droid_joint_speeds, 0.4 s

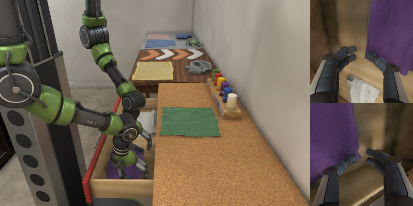R joints -43 -12 68 9 -69 29, 275 -61 729, 42 7 -91, 89 15 42, 22, tips 0 -20 146, 12 20 146, -12 19 146. L joints -35 -20 74 12 -65 39, 244 132 728, 42 7 -91, -89 -16 -42, 22, tips 0 20 146, 12 -19 147, -12 -19 147. Torso joints 815. Base. Camera 480 -663 1369, -20 87 -45, 98 21 -2

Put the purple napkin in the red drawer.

[0.07, -0.02, 0.18, 0.13, -0.44, -0.08, 0.82, 0.000, 0.000, 0.000, 0.000, 0.000, 0.000, 0.000, 0.000, 0.000, 0.10, -0.03, 0.19, 0.18, -0.43, -0.12, 0.82, 0.000, 0.000, 0.000, 0.000, 0.000, 0.000, 0.000, 0.000, 0.000, 0.000, 0.000, 0.000, 0.000]
